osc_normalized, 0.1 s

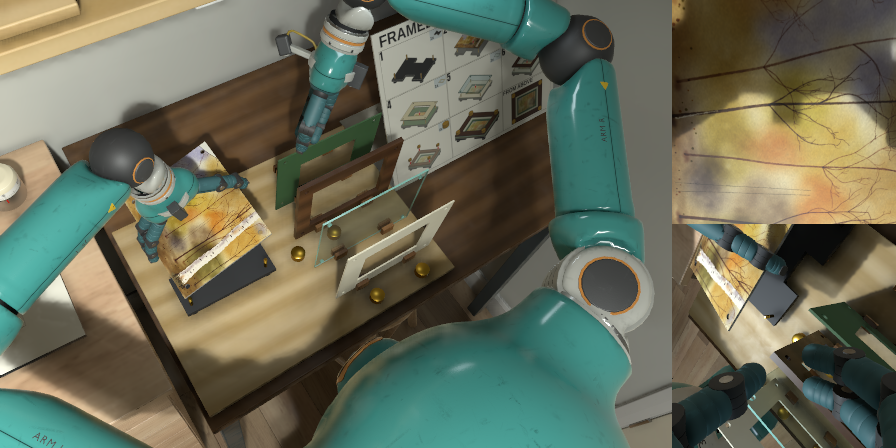R 486 -86 1041, -18 42 -89, 62 -65 -43, 22, tips 0 -20 145, 12 19 146, -12 19 146. L 510 90 918, 4 -32 -95, 4 -95 32, 126, tips 0 88 137, 12 -88 138, -12 -89 137. Base. Camera 63 218 1728, 36 -34 -87, -54 -83 10

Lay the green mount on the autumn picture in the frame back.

[0.022, -0.096, -0.017, -0.066, -0.064, 0.158, 0.65, 0.000, 0.000, 0.000, 0.000, 0.000, 0.000, 0.000, 0.000, 0.000, 0.003, 0.003, -0.055, 0.123, -0.001, -0.017, -1.00, 0.000, 0.000, 0.000, 0.000, 0.000, 0.000, 0.000, 0.000, 0.000, 0.000, 0.000, 0.000]
